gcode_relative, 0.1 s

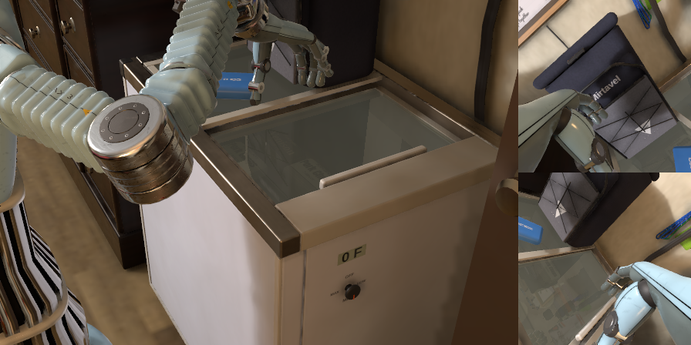R 523 -251 956, -9 -14 -99, 93 33 -13, 108, tips 16 23 126, 25 155 127, 7 155 127, -11 156 122, -28 156 103. L 576 160 1058, 0 0 -100, -100 0 0, 108, tips 16 -23 126, 25 -155 127, 6 -155 127, -11 -156 122, -28 -156 103. Camera 11 -1092 1475, 40 72 -57, 87 -49 0

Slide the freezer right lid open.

T1 G91 G1 X3.6 Y4.1 Z-8.7 A-1.3 B0.3 C3.3 S108.0
